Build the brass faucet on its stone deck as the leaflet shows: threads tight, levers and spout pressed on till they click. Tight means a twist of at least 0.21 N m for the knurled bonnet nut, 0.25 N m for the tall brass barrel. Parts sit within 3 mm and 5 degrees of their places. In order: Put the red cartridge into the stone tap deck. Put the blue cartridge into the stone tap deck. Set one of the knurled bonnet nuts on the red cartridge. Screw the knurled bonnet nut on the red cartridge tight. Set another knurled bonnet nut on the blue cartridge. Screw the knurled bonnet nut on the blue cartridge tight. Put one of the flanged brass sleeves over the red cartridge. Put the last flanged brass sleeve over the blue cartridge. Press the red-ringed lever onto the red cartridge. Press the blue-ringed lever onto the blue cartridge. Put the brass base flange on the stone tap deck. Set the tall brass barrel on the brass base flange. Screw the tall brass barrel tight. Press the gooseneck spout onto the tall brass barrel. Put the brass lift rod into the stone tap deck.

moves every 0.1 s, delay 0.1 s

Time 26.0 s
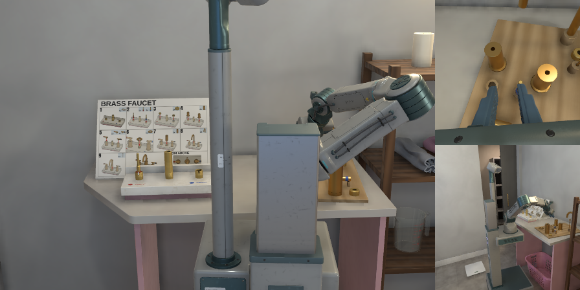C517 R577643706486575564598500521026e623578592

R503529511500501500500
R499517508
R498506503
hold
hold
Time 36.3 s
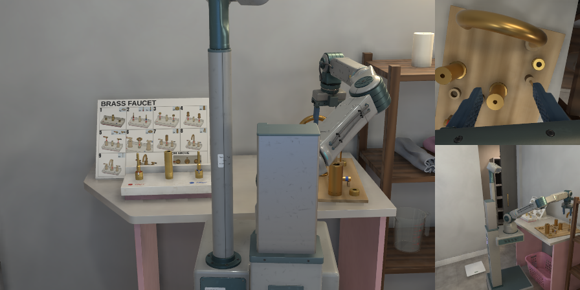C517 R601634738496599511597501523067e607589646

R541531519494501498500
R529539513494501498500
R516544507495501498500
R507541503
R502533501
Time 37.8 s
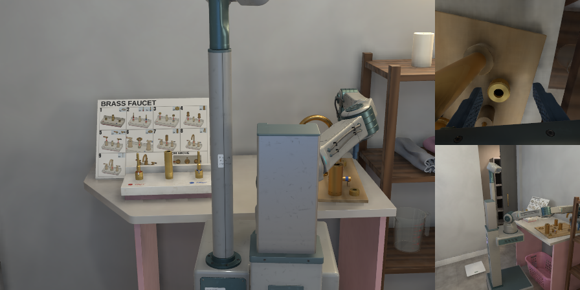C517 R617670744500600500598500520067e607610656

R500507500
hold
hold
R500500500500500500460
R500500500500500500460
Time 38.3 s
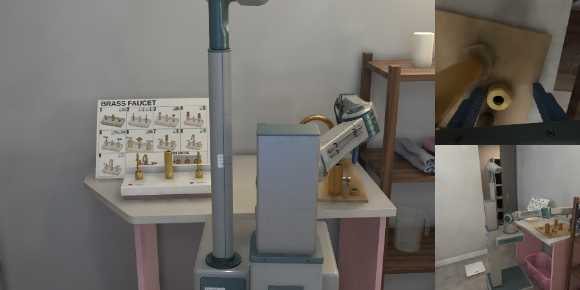C517 R617673744500600500598500520067e607611656

R500500500500500500460
R500500500500500500468
hold
hold
R500481500
R500462500
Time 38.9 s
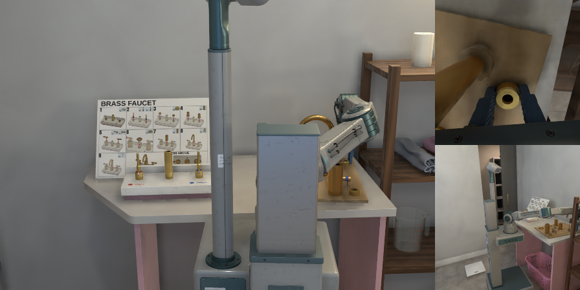C517 R617671744500600500598500520032e607610656

R500448499
R498446499
R493445498499498500500
R485449496499496500500
R470460492500495500500
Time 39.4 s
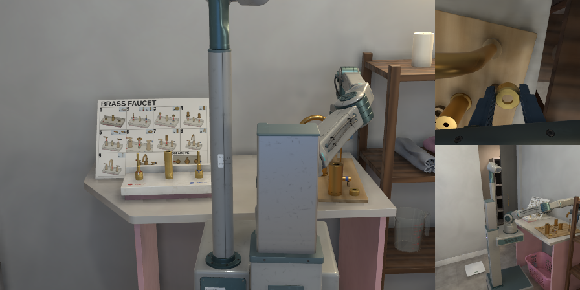C517 R614643743500600500597500523032e601597657

R457471488500495500500
R451479485500495500500
R447483485500495500500e502481486
R446487485500495500500
R446488484500495501500
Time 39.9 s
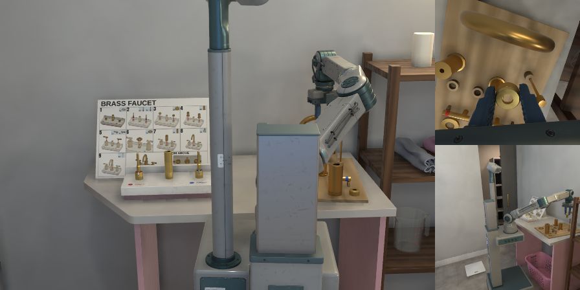C517 R588631736501600501595499532032e602585649

R445490484499495501500
R445491485499495501500
R445492485500495500500
R445493485500495500500e489490501
R446494484500495501500
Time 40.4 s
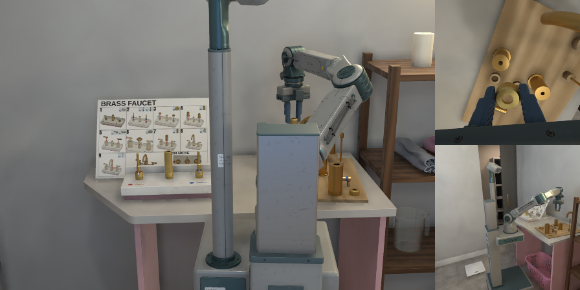C517 R559626727501600501591499541032e596578647

R446495485500495501500
R445494484500495500500
R445495485500495500500
R446496485500495501500e480495511
R446497485500495501500e479497512
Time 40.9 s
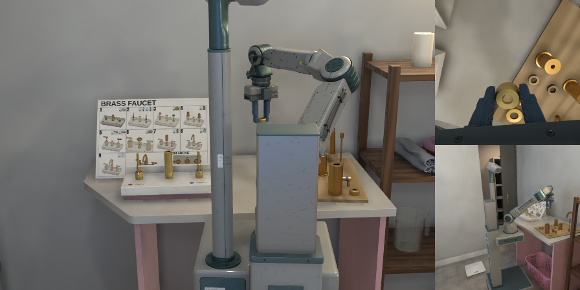C517 R530624718500600501587500549032e587573651

R446497485500495500500e476495512
R445498484500495500500
R445499485500495501500
R446499485500495501500
R446499485500495500500
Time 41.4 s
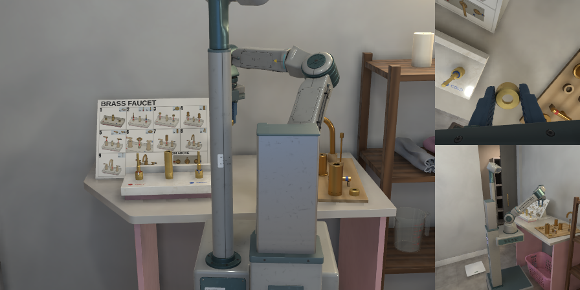C517 R501623710499600501582500557032e572570657

R445500485500495500500e465501515
R445501485500495500500e464504515
R446502485500495500500
R446502485500495501500
R445503485500495501500
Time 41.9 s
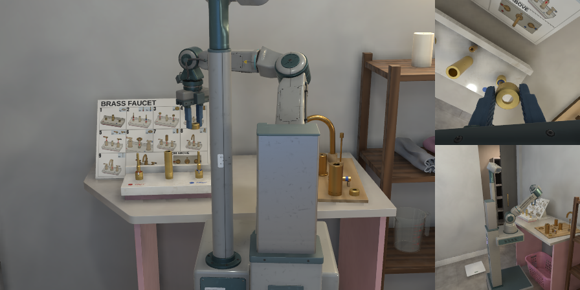C517 R472624701500600501577500564032e552571663

R446505485500495501500
R445506485500494500500
R446507485501494500500
R446510485501495501500e455514505
R450514486500496501500
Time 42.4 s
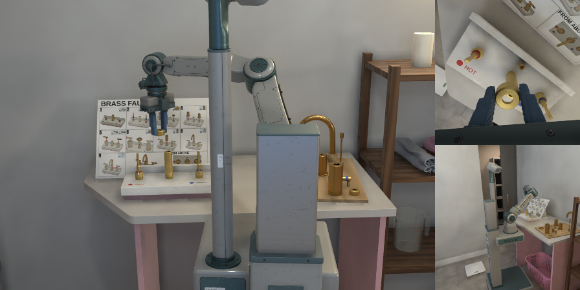C517 R443627692499600501570500572032e527576666

R457519489500496501500
R471523492500496500500
R485523495
R495515499500499501500
hold
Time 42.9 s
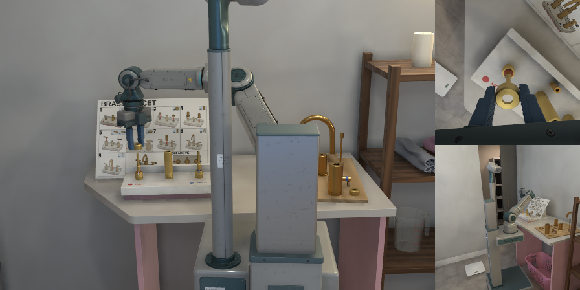C517 R429638688499600500566500575032e515583667

hold
hold
R501509500
R502519500501500500500
R502528501
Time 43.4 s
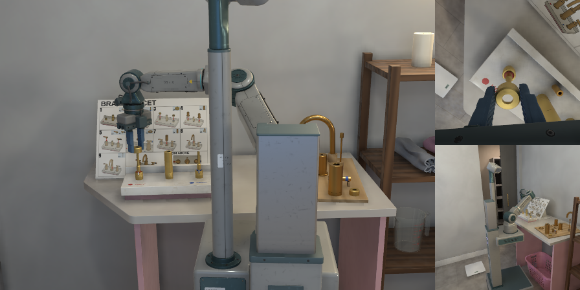C517 R430642688499600501566500575032e516584668

R501531501
R500529500
R501524500
R501518500
R500512500
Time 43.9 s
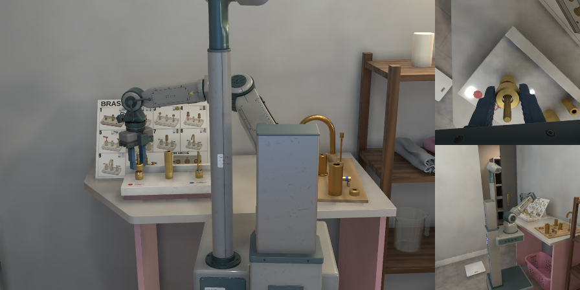C517 R430656688499600501566500575032e517589670

R500506500e499506503
hold
hold
hold
R500500499500500500514
hold
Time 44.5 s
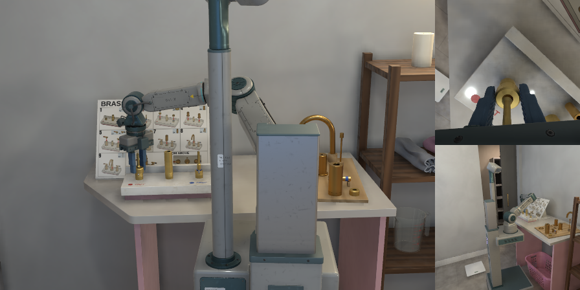C517 R430658688499600501566500575032e517590671

hold
hold
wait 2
R501492499499500499500
R502485498499500499503
R502488499499500499500
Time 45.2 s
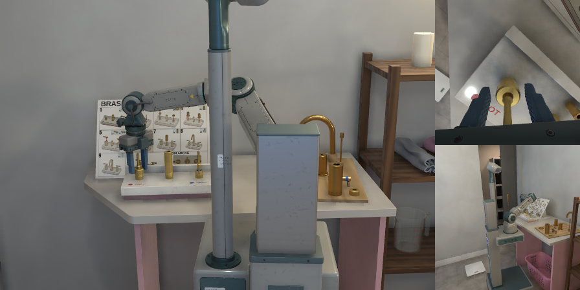C517 R430656688500600500566500575047e517589671

hold
R500500500
hold
hold
hold
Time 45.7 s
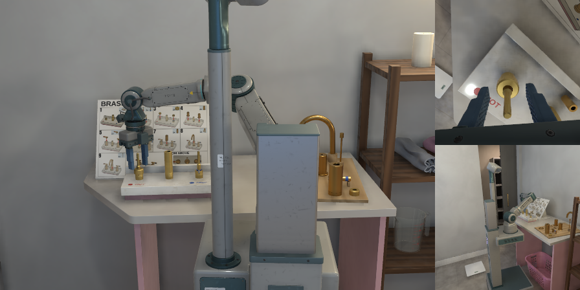C517 R431653688500600500566500575049e516588670

R500507501501500501495
R501512501
R501513501
R500509500
R500505499
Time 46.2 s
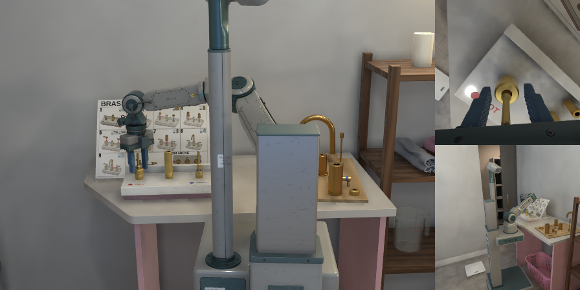C517 R431658688499600501566500575044e517590671

hold
hold
R500500500500500500479
hold
hold
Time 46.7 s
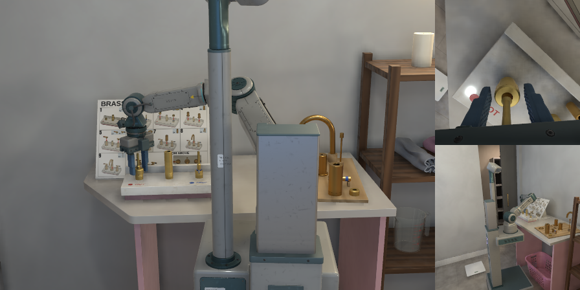C517 R431659688499600501566500575032e517590671

hold
R500499500500502500500
R500500500500514500500
R500500500500528500500
R500500500500540500500
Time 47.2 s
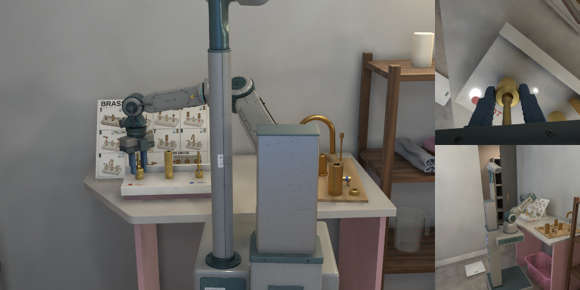C517 R431659688500600501580500560032e516589670

R500500500500547500500e498492495
R500500500500549500500
R500500500500550500500
R500500500500551500500
R500500500500551500500
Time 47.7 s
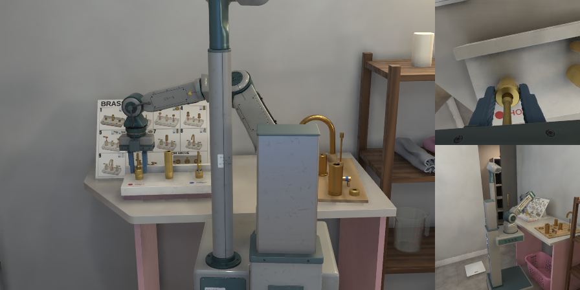C517 R431659688500600501597500475032e515583667

R500500500500551500500
R500500500500551501500
R500500500500550501500e496491493
R500500500500548500500
R500500501500538500500
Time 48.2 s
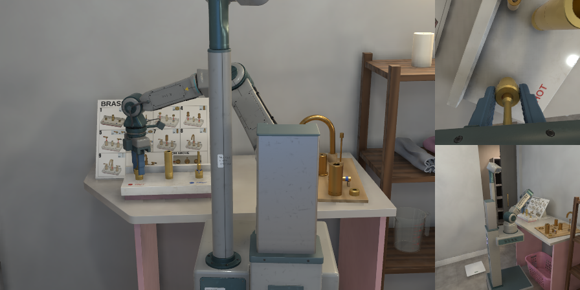C517 R431659688500600501539501408032e512578662

R500500501500526500500
R500500501500513500500
hold
hold
R500500501500500500512
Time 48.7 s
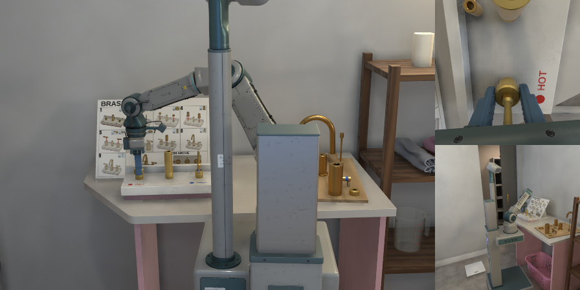C517 R431659688500600501515501401032e511576660

hold
hold
hold
R500500499500497500500
R500500499500486500500
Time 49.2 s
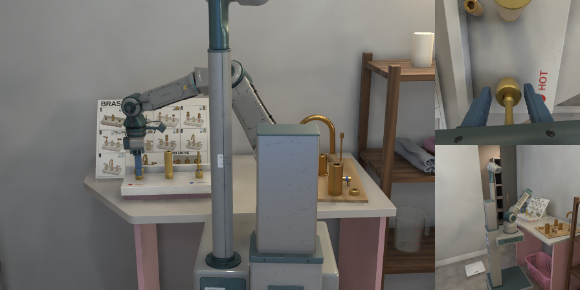C517 R430659688500600501517501401044e511576661

R501500500500472500500
R501500500500459500500
R500500500500450500500
R500500500500446500500
R500499500500446500500
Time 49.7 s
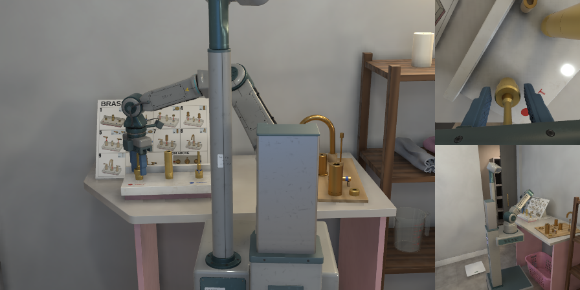C517 R431659688500600501580501440044e513580665

R500500500500446500500e507514511
R500500500500445500500
R500500500500445500500
R500499500500446500500
R500500500500446500500
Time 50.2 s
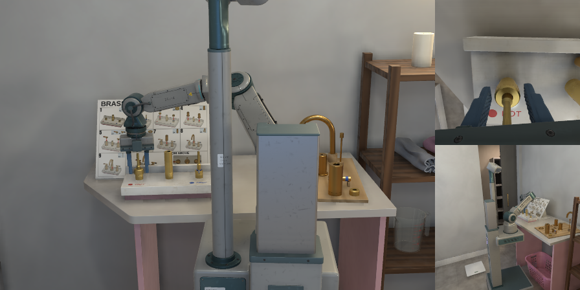C517 R431659688500600501594500535044e516587669

R500500500500445500500
R500500499500445500500e504515508
R500500500500446500500
R500500500500446500500
R500499500500446500500
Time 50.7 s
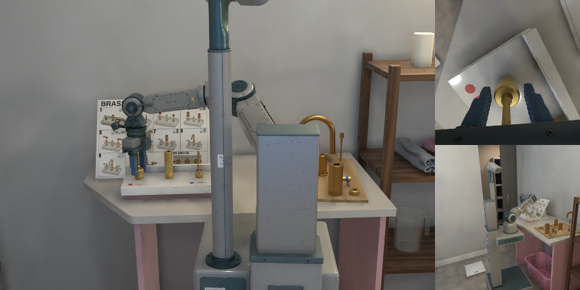C517 R431659688500600501521499598044e517594673

R500500500500445500500
R500500500500445500500
R500500500500446500500e502513505
R500500500500446500500
R500500500500446500500
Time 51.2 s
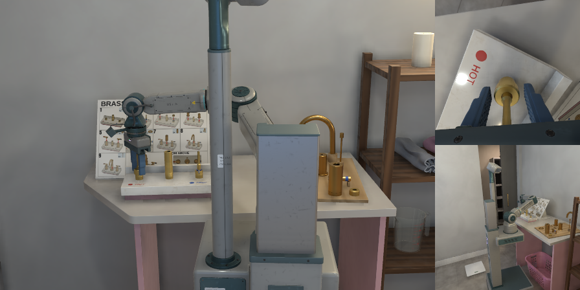C517 R431659688500600501429499570044e518600676

R500499500500445500500
R501500499500445500500
R500500500501446500500e500511504
R500500500501446500500
R500500500500445499500
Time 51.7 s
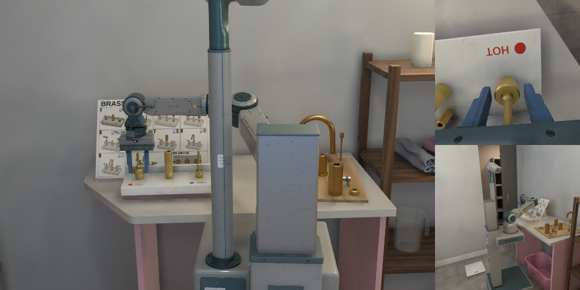C517 R430659688499600501402499478044e518604677

R501500500500445499500
R500500500500448500500
R500500500500460500500e500508502
R500500500500474500500
R500500500501487500500
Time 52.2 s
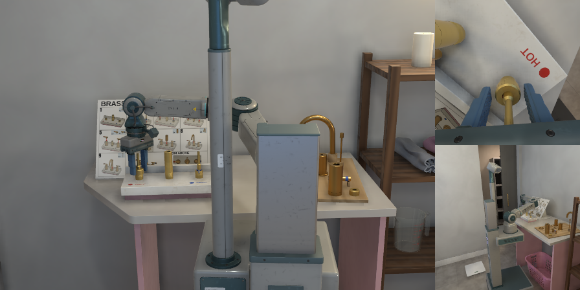C517 R430659688499600500448500415044e518608678

hold
R500500500500499500500
R500500500500500500479
hold
hold
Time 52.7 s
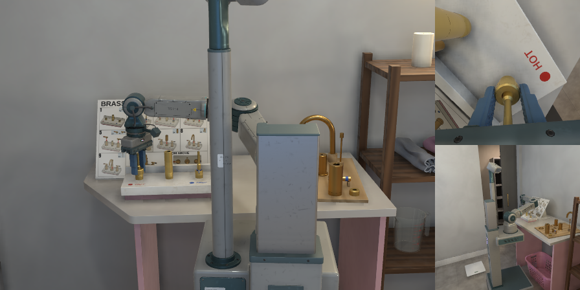C517 R430659688499600501452501413032e518608678

hold
R501499500500502500500
R501499500500514500500
R501500500500528500500
R501500500499542500500
R501500500499551500500e500496499
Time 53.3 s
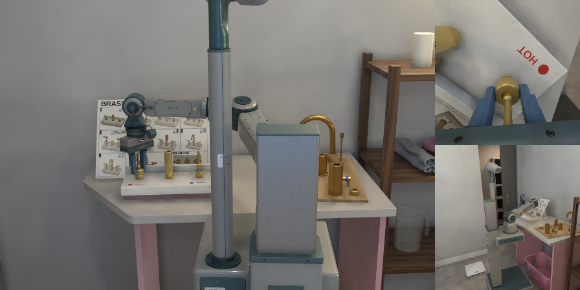C517 R430659688500600501423500436032e518606678

R500500499500556500500
R500500499500556501500
R500500499500556501500
R500500499499556501500e500493498
R500500500499556501500
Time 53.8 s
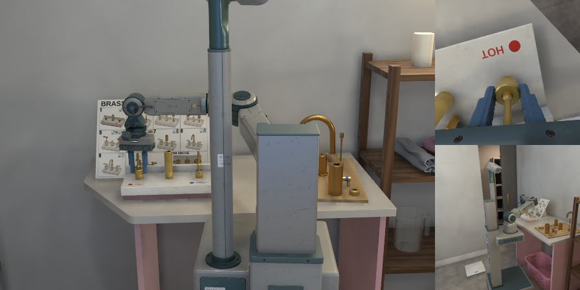C517 R431659688500600501405500533032e518602676

R500500500500556501500
R499500500500556500500
R499500500500556500500e499493497
R499500500500556501500
R499500500500556501500
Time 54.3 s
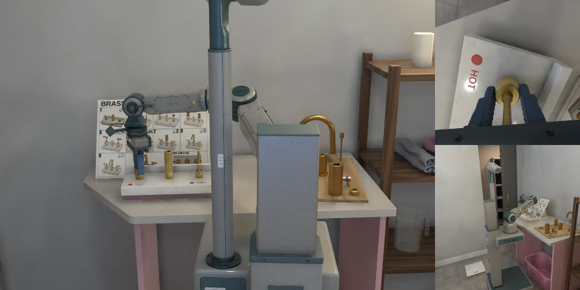C517 R431659688500600500479500598032e518597675

R499500500500556500500
R499500501500556500500
R499500501500556500500e498489494
R499500501500556500500
R499500501500556500500
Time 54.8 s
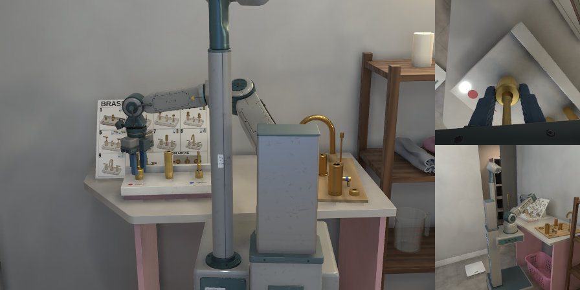C517 R431659688500600500573500568032e517590671

R499500501501556500500
R499501501501556500500e497489493
R500501502500556500500
R500501502500556500500
R500501502501556500500
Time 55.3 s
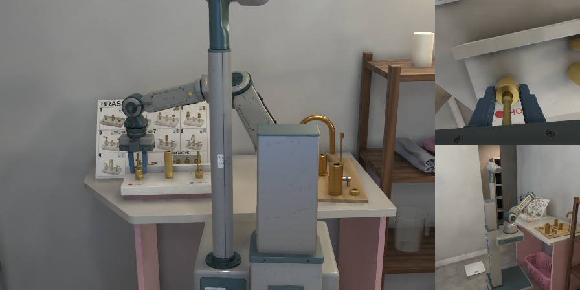C517 R430659688500600500596500473032e515584667

R500501501501556500500
R501501501500557500500
R501501501500557500500e495490492
R501501501500554500500
R501501501500541500500
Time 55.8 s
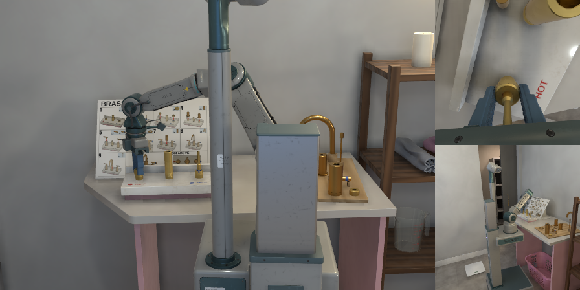C517 R430659688499600501526501404032e512577662

R501501501500527499500
R502501501500513499500
hold
hold
R500500500500500500500
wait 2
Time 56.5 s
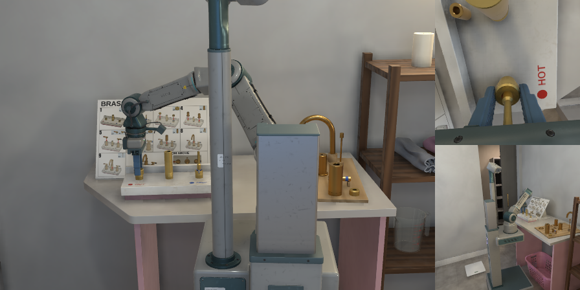C517 R430659688499600501501501400032e511576660

hold
R501500500500500500511
hold
R500500500500499500500
R500500500500488500500
R501500500500475500500
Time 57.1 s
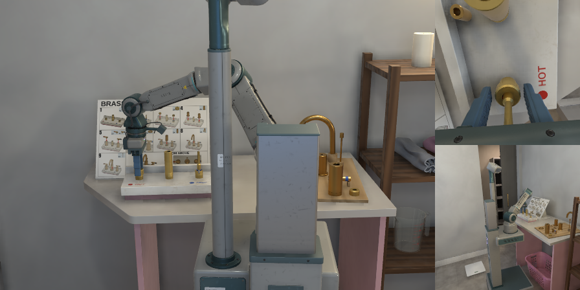C517 R430659688499600501504501400043e511576661

R502500501500461500500
R501500500500450500500
R500500500501445500500
R500500500501444500500
R500500500500444500500
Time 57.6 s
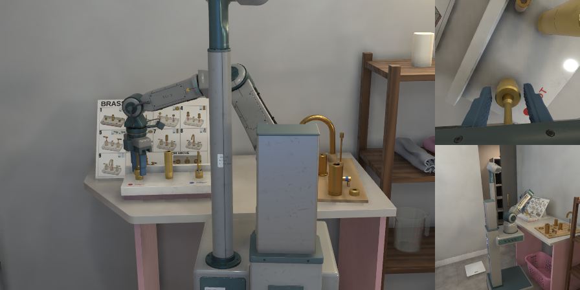C517 R431659688499600501576501435043e514581665

R500500500500444500500e505515511
R500500500500444500500
R500500500501444500500
R500500500501445500500
R500500499500444500500
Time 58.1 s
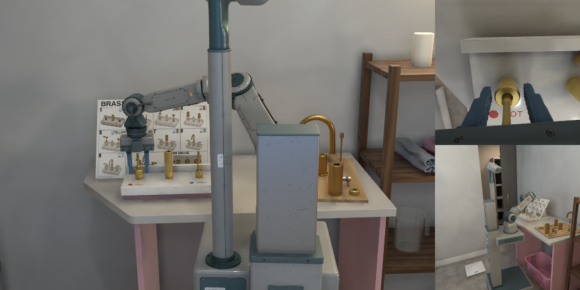C517 R431659688499600501595500531043e516588670

R500499500500444500500
R500500501500444500500e503515508
R500500500500444500500
R500500500500444500500
R500500500501445500500
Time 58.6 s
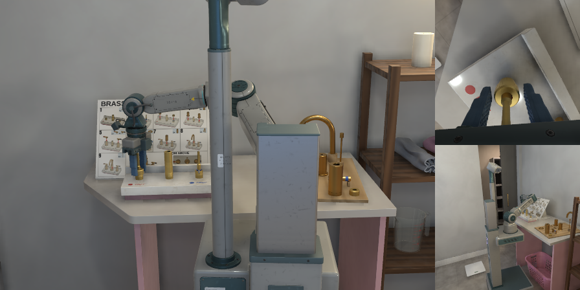C517 R431659688499600500522500598043e518595674

R500500500501445500500
R501500500500444500500e501514506
R500500500500444500500
R500500500500444500500
R500499500501444499500
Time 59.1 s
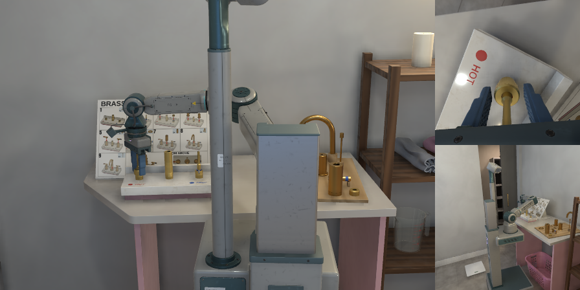C517 R431659688499600501428499570043e518600676

R501500500501444499500
R500500500500444500500e500512504
R500500500500444500500
R500500500500444500500
R500500499500444499500
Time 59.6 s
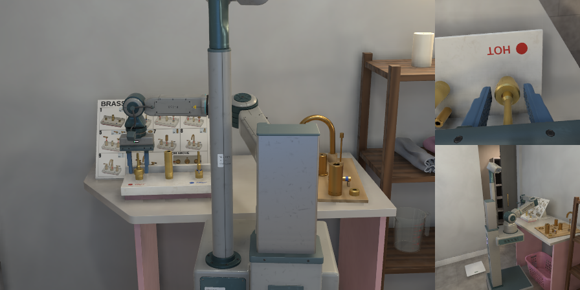C517 R431659688499600501403499474043e518605678

R500500500500445499500e499510502
R500500500500456500500
R500500500500471500500
R501500500501485500500
R500500500
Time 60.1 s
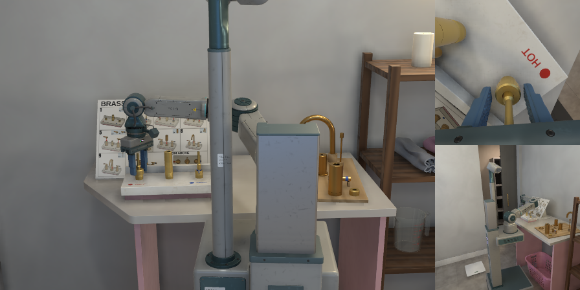C517 R431659688500600500449500414043e518608678

R500500500500499500500
R500499500500500500479
hold
R501500500
hold
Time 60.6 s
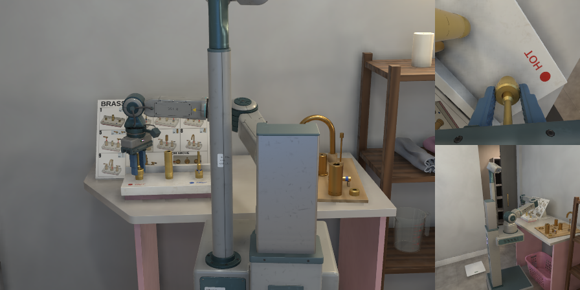C517 R430659688499600501451500413032e518608678

R501500500500501500500
R501500500500511500500
R501500500500525500500
R501500500500540500500
R501500500499550500500e500496499
R501500500499555500500
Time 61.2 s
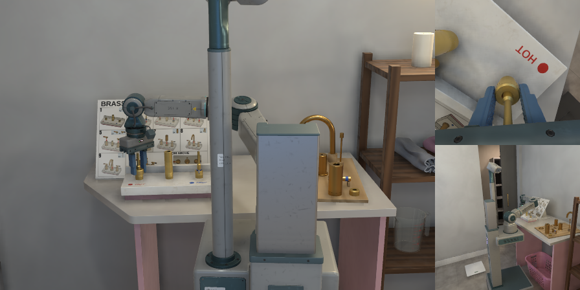C517 R431659688500600501419500441032e518606678

R500500500500556501500
R500500500500556501500e501493498
R500500500500556501500
R500500500500556501500
R500500500500556501500
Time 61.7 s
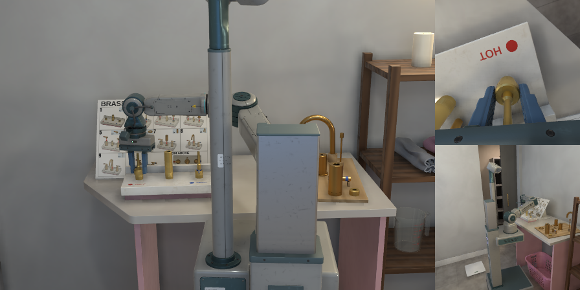C517 R431659688500600501408500539032e518601676

R500500500500556501500e500493498
R499500500500556501500
R499500500500556501500
R499500500500556501500
R499501501500556501500
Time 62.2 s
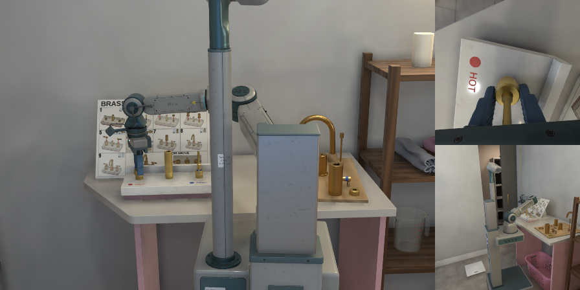C517 R431659688500600500486500599032e518596674

R499501501500556501500e499489495
R499501501500556500500
R499501501500556500500
R499501501500556500500e498490495
R499501501500556500500
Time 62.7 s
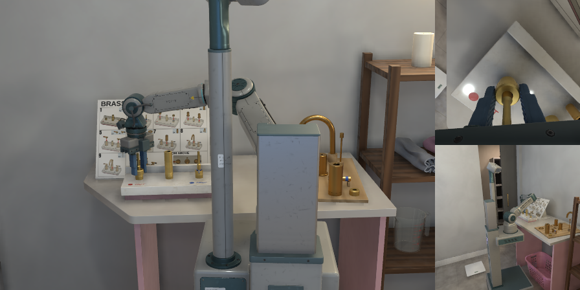C517 R431659688500600500578500563032e517590671

R500501502500557500500
R500501502500557500500
R500501502500556500500
R500501502500556500500e496489492
R500501502501556500500
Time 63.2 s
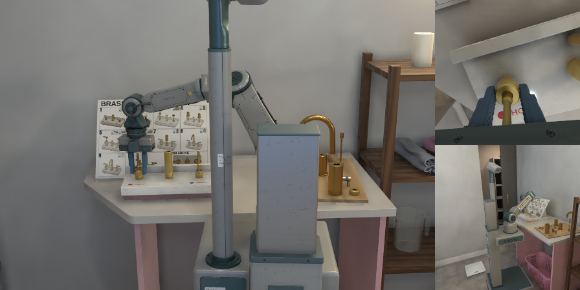C517 R430659688499600500594501466032e514583667

R501501501500556500500
R501501501500556500500
R501501501500555500500e494490490
R501501501500545499500
R502501501500530499500
